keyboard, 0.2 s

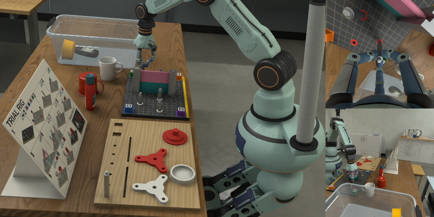R -30 755 1613, -1 100 -1, -100 -1 -1, 10, tips 0 -13 145, 10 6 145, -13 7 146. Base. Camera 862, 4 52 85, 100 -8 0

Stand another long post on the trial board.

> a1 f4 x10
